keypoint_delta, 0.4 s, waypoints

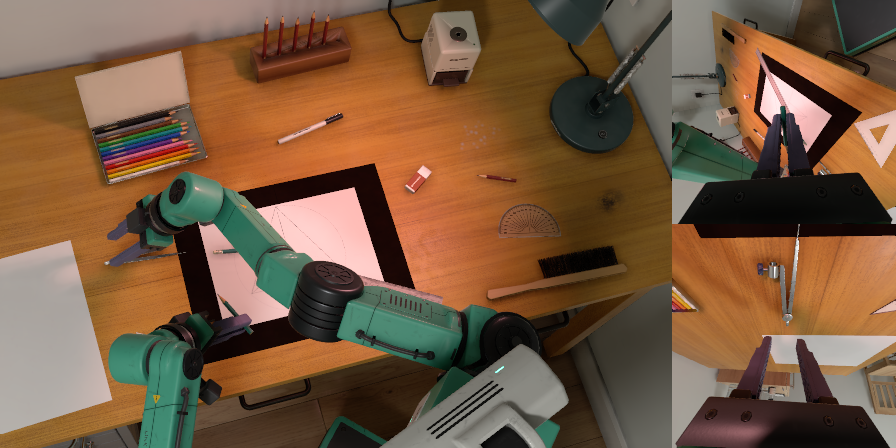R -206 1517 556, -59 80 -10, 17 1 -99, 36. L 8 1396 395, 57 70 43, -49 71 -50, 7. Camera 1581, 10 92 37, 99 -11 0

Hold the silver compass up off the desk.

R500524499500500495498500504 L500500500502497502498503498
